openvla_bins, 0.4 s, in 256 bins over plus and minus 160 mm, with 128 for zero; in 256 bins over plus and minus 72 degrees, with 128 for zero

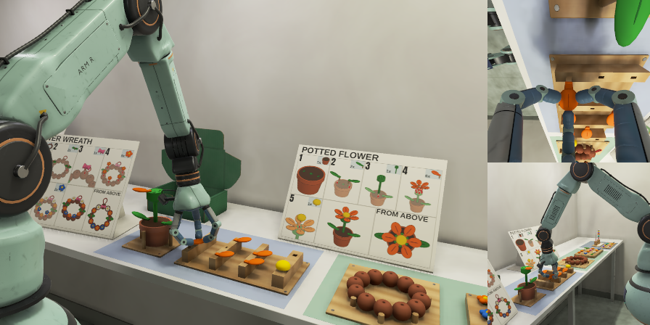R -113 200 977, 15 98 11, 82 -18 53, 27, tips 0 -21 133, 17 10 133, -21 11 133. Base. Camera 457, 3 -98 -21

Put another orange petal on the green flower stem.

120 97 132 140 102 125 22 128 128 128 128 128 128 128 128 128 128 128 128
